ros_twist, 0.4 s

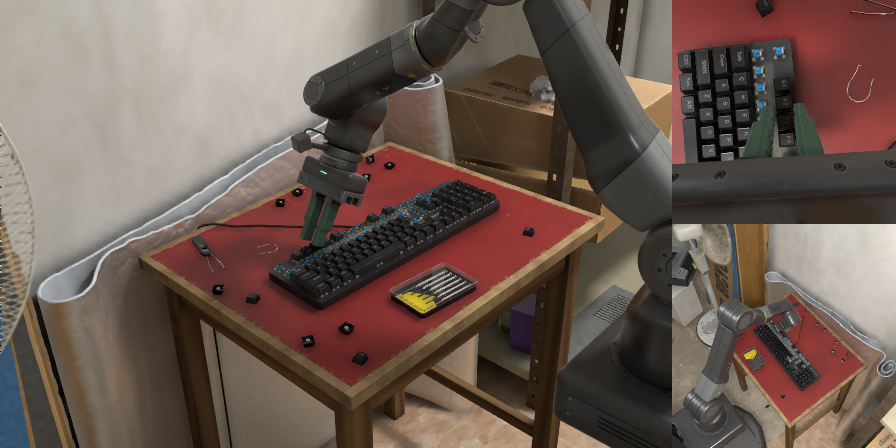R 600 170 51, 3 49 -87, 100 -6 0, 19. Base. Camera -246 918 710, 63 -60 -49, -71 -71 -5

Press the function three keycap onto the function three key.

twist: {linear: {x: 0.000, y: -0.001, z: 0.010}, angular: {x: 0.00, y: 0.00, z: 0.00}}
gripper: {position: 0.000}
cmd_vel: {linear: {x: 0.000, y: 0.000}, angular: {z: 0.000}}
